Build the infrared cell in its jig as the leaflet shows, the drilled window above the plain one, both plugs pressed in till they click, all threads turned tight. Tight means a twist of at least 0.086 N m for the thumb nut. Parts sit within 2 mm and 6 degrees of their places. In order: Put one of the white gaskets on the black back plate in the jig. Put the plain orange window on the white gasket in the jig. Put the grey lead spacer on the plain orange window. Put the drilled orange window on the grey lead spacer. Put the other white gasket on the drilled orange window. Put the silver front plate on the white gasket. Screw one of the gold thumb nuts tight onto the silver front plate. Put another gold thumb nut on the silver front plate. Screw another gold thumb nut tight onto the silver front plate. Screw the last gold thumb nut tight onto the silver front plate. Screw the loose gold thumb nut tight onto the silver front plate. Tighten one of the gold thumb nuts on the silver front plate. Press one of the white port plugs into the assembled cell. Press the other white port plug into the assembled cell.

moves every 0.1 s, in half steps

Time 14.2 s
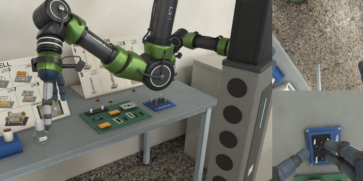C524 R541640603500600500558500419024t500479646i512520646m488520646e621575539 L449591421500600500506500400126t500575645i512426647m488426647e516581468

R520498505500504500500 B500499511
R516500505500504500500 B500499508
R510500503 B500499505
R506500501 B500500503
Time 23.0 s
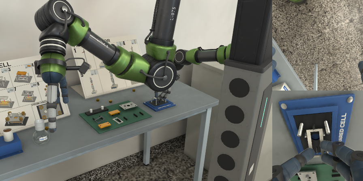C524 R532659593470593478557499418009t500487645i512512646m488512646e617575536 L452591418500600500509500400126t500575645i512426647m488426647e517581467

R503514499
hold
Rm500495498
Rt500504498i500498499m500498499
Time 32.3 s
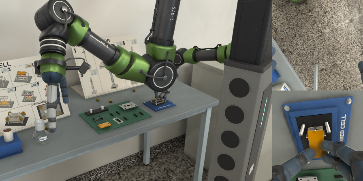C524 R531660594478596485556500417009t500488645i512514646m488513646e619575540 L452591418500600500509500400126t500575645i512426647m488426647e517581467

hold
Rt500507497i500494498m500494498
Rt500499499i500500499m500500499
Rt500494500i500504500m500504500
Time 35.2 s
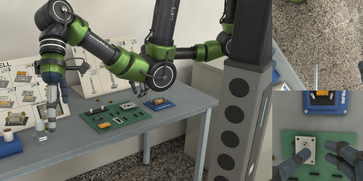C524 R503648574503599515567509426020t500481645i512518646m488518646e599581560 L452591418500600500509500400126t500575645i512426647m488426647e517581467

R390498418514486499500
R390498418514486499500
R390498418513486501500
R391498417513486501500
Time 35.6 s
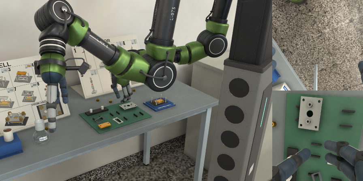C524 R484648560502597524573515433020t500481645i512518646m488518646e578580556 L452591418500600500509500400126t500575645i512426647m488426647e517581467

R392506419513486501500
R397520422513486501500
R413536434512488500500
R439546454
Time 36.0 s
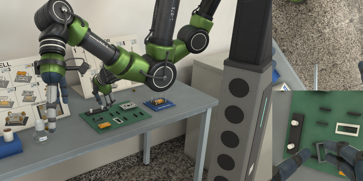C524 R465651547500595532578520441021t500481645i512518646m488518646e556573546 L452591418500600500509500400126t500575645i512426647m488426647e517581467

R469542474
R490528489
hold
hold
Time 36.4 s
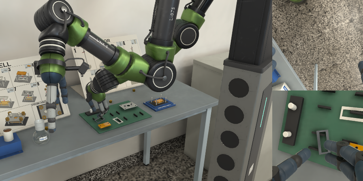C524 R461657544499594533579521442021t500481645i512518646m488518646e547568542 L452591418500600500509500400126t500575645i512426647m488426647e517581467

hold
hold
R505500503496496507500
R508504507492494514500
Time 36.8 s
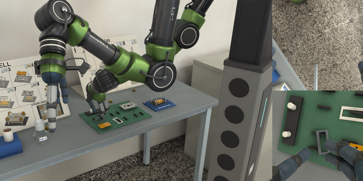C524 R461657544498595533579521442021t500481645i512518646m488518646e548568543 L452591418500600500509500400126t500575645i512426647m488426647e517581467

R514508511485492521500
R517508515481490528500
R520514514478488529500
R516520512480488525500
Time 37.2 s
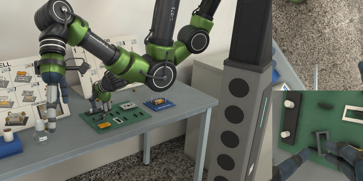C524 R463658545483596522579527444021t500481645i512518646m488518646e561575549 L452591418500600500509500400126t500575645i512426647m488426647e517581467

R512528507487492518500
R505530503
R503528502
R500518500
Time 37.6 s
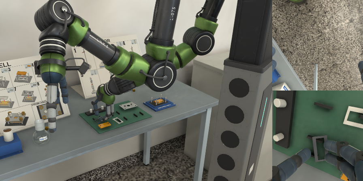C524 R463663546475596516578530445021t500481645i512518646m488518646e565577551 L452591418500600500509500400126t500575645i512426647m488426647e517581467

R502510501
hold
hold
hold
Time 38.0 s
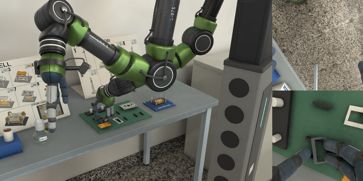C524 R463665546475595516578530445020t500481645i512518646m488518646e564577550 L452591418500600500509500400126t500575645i512426647m488426647e517581467

Rt500504500i500497501m500497501
Rt500505500m500496501
Rt500505500i500496500m500496500
Rt500502500i500498500m500498500
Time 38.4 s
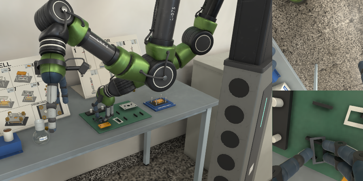C524 R463665546475595516578530445014t500484646i512516647m488515647e564577550 L452591418500600500509500400126t500575645i512426647m488426647e517581467

Rt500503499i500497499m500497499
Rt500507497i500494498m500494498
Rt500509496i500493497m500492497
hold
hold
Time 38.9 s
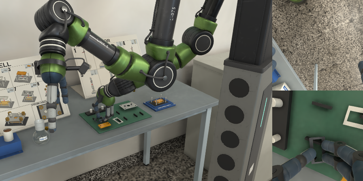C524 R464665546475596516578530445008t500489644i512515646m488514647e564577550 L452591418500600500509500400126t500575645i512426647m488426647e517581467

hold
R502498501
R502488501
R502478501
R502468501
R502466501
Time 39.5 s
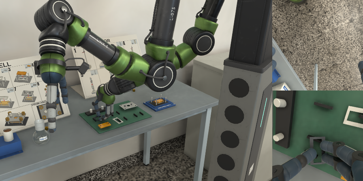C524 R464663546475596516578530445006t500490643i512513645m488513646e566577551 L452591418500600500509500400126t500575645i512426647m488426647e517581467

R502476501
Rt500502499i500497500m500497499
Rt500494504i500503503m500504503
Rt500495503i500504502m500503502
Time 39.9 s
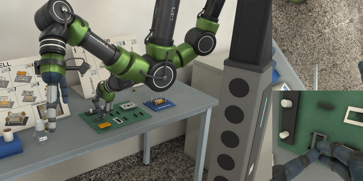C524 R463659546475595516578530445000t500493642i512508645m488508645e567578551 L452591418500600500509500400126t500575645i512426647m488426647e517581467

Rt500494503i500504502m500504502
Ri500501501
R502496501497502498500t500492501i500506501m500508501
R498494499495510492500i500506500m500507500
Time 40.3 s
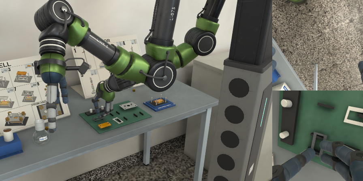C524 R463659546476596516578529445009t500486645i512513647m488512647e567578551 L452591418500600500509500400126t500575645i512426647m488426647e517581467

R493492500491518488500
R490490501488526481500
R488488500483530478500
R488486500481532477500
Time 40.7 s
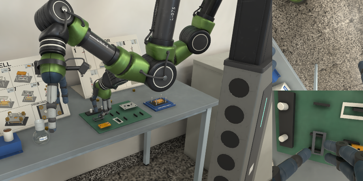C524 R462658546486598512573518434020t500481646i512518647m488518646e560575550 L452591418500600500509500400126t500575645i512426647m488426647e517581467

R490488501482530480500
R492490502482526483500
R495492501487518487500
R497494501492510493500
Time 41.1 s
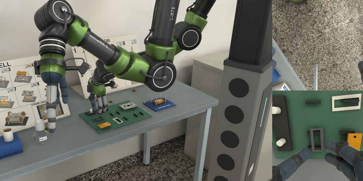C524 R460657546497600504563504423020t500481646i512518647m488518646e551571550 L452591418500600500509500400126t500575645i512426647m488426647e517581467

hold
hold
hold
R503512502
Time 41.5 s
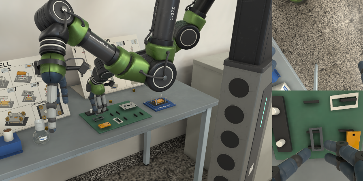C524 R460656546500600502561502421020t500481646i512518647m488518646e550571550 L452591418500600500509500400126t500575645i512426647m488426647e517581467

R505526503
R506536506
R504534505
R503526502500500500500
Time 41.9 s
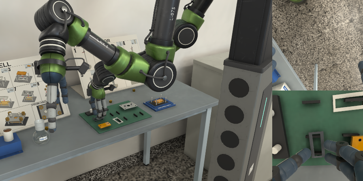C524 R460662547500600502561501421020t500481646i512518647m488518646e548570549 L452591418500600500509500400126t500575645i512426647m488426647e517581467

R504520500
hold
hold
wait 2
Rt500506500i500495500m500496500
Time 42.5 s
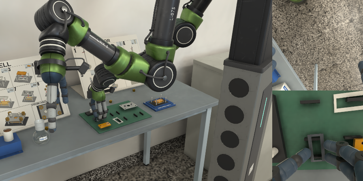C524 R461664547500600502561501421020t500481646i512518647m488518646e546569549 L452591418500600500509500400126t500575645i512426647m488426647e517581467

hold
Rt500506500i500495500m500495500
Rt500502498i500499499m500499499
Rt500507497i500495498m500495498
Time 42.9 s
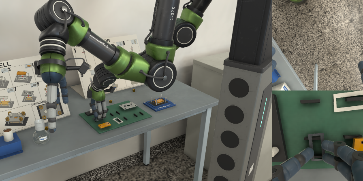C524 R460664547500600502561502421012t500485646i512515647m488515647e546569549 L452591418500600500509500400126t500575645i512426647m488426647e517581467

R503502502t500508497i500494498m500494498
Rm500495499
hold
R504494500
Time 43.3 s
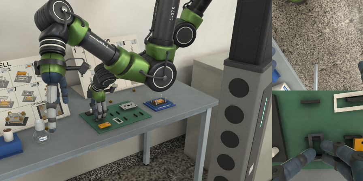C524 R460664547500600502561501421008t500489645i512513646m488513646e546569549 L452591418500600500509500400126t500575645i512426647m488426647e517581467

R504480500
R506470510
R512468526502502501500
R523480547
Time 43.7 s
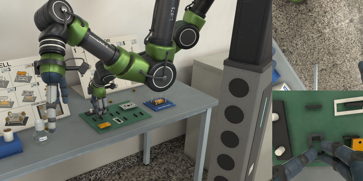C524 R462660549500600502560502420002t500492644i512510645m488511645e550571550 L452591418500600500509500400126t500575645i512426647m488426647e517581467

R529488561500504500500
R534496572499504502500t500495502i500502501m500501501
R534498576
R537500575501504503500
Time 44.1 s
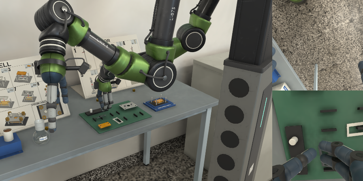C524 R467659561499600502559502419005t500489645i512511646m488511646e558575555 L452591418500600500509500400126t500575645i512426647m488426647e517581467

R535498574i500501501m500501501
R535500574502504501500
R535500574502504501500
R530508562
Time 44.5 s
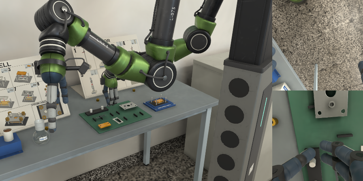C524 R472659572499600502557502418007t500488645i512512647m488512647e565577559 L452591418500600500509500400126t500575645i512426647m488426647e517581467

R519522542
R511532521
R503534507
R502524501t500493500i500506500m500506500
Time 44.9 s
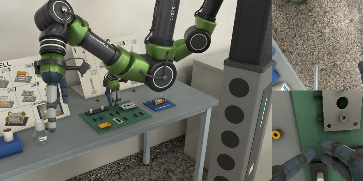C524 R474664578498600502557503418007t500488645i512512647m488512647e566577560 L452591418500600500509500400126t500575645i512426647m488426647e517581467

hold
hold
Ri500503500
hold
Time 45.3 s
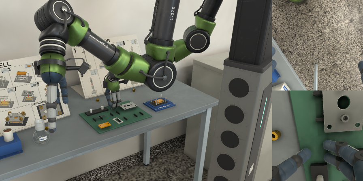C524 R474666578498600503557503418019t500481645i512518647m488517647e565577560 L452591418500600500509500400126t500575645i512426647m488426647e517581467

hold
hold
R503496499
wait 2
R502498501
hold
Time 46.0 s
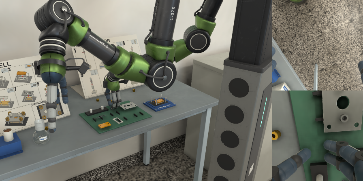C524 R474665578498600503557503418020t500481645i512518647m488518647e565577560 L452591418500600500509500400126t500575645i512426647m488426647e517581467

hold
R502488501
R503478499
R503472499
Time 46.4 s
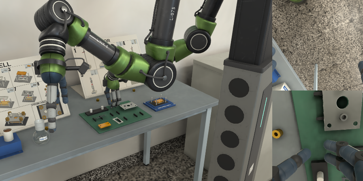C524 R474663578498600503557503418020t500481645i512518647m488518647e566577560 L452591418500600500509500400126t500575645i512426647m488426647e517581467

R504472500
hold
R502488501
hold
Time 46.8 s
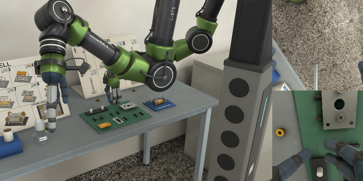C524 R474660578498600503557503418020t500481645i512518647m488518647e567578560 L452591418500600500509500400126t500575645i512426647m488426647e517581467

hold
hold
R498482492497500498500m500501500
R490468478493498496500
R474462450488492493500
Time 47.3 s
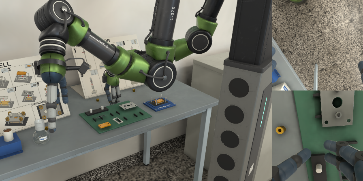C524 R474659577499600502557502418020t500481645i512518647m488518647e567578560 L452591418500600500509500400126t500575645i512426647m488426647e517581467

R463472422482488487500
R452482404478486482500
R449492398477486479500
R458504414480488483500
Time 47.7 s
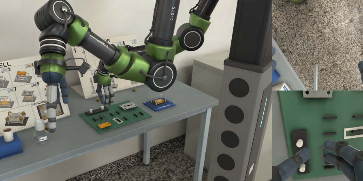C524 R466654561509599490562487423020t500481645i512518647m488518647e555574558 L452591418500600500509500400126t500575645i512426647m488426647e517581467

R471514436485490486500
R485514466
hold
R502500497
